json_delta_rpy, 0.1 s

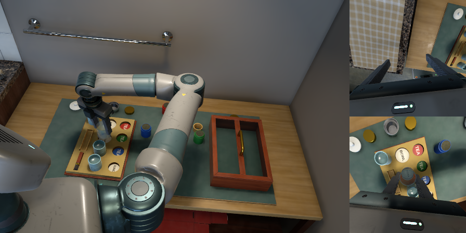R 579 -179 95, 9 -10 -99, -71 -70 1, 53. L 648 275 280, 0 0 -100, 0 -100 0, 128. Base. Camera -227 -185 1015, 64 -24 -73, -27 -96 8

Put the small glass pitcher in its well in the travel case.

{"right": {"position": {"x": 0.0, "y": -0.1, "z": -2.3}, "grip": 0.33}}
